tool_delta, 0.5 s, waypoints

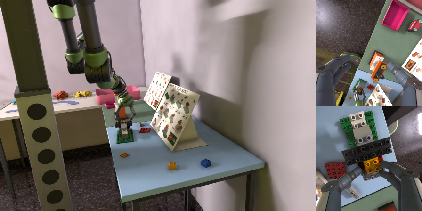R -221 407 1232, -12 99 -2, -99 -12 2, 40, tips 0 -26 144, 12 33 146, -12 28 146. L -453 128 1640, 0 100 0, 82 0 57, 84, tips 0 51 146, 12 -50 147, -12 -50 147. Base. Camera 492, -2 26 97, 100 6 0

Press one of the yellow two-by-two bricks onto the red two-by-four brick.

R499501490500500500502t500497502i500496500m500501501 L498501493497508509501t500500500i500500500m500500500 B500500500
